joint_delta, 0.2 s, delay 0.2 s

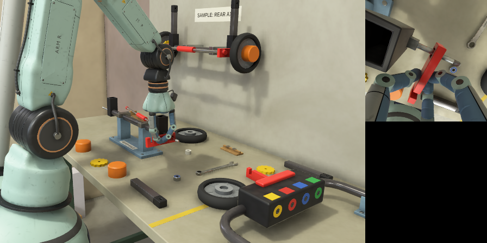R joints -9 -6 130 -4 43 106, 310 45 106, 4 -1 -100, -8 -100 1, 5, tips 0 -16 146, 7 5 145, -4 6 145. Torso joints 157. Base. Camera -231 -784 422, 58 77 -25, 80 -60 2

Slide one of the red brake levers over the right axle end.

R435511488442516621518t500527484i474484477m527481474 B500500500
